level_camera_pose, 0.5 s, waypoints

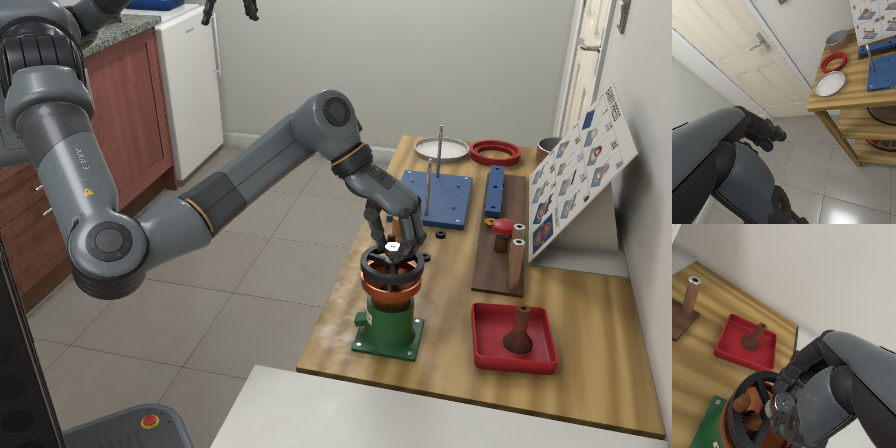R 85 522 842, 1 100 1, 90 -1 -44, 16, tips 13 31 122, 25 62 124, 6 67 124, -14 61 121. L -252 330 1548, 0 100 0, -88 0 -47, 96, tips 17 13 122, 29 -106 123, 6 -107 125, -18 -107 121. Camera 705, 0 50 87, 100 1 0
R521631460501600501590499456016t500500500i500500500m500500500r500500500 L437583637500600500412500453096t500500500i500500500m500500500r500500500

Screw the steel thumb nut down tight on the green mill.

R521631460502600501574500433001t509522492i499492497m500491497 L437582637500600500412500453096
